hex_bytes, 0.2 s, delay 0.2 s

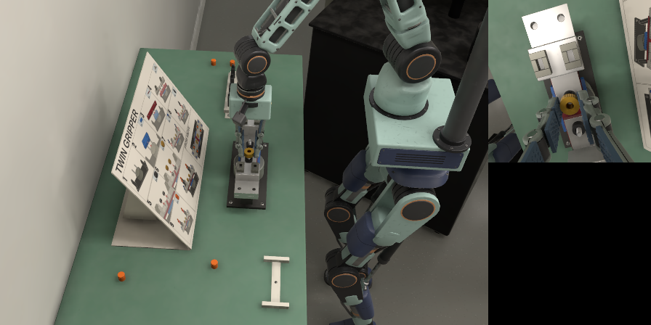R 27 1018 1010, 0 100 -1, -100 0 6, 24. Base. Camera 1144, 1 73 69, 100 -1 0

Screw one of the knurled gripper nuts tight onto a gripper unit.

80080081780080082BE2B800800800
